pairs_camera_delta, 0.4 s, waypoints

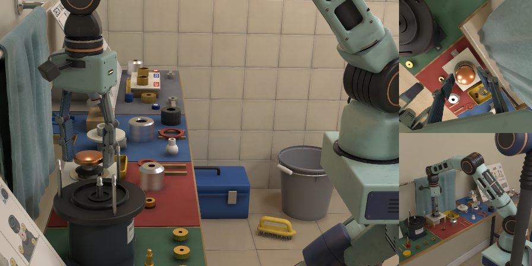R -199 34 1076, -3 93 36, -95 -14 28, 66. Base. Camera 521, 3 -93 -36

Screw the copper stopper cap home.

position x=+4 y=-65 z=-25 rotation rx=+0.5 ry=-15.3 rz=-5.6
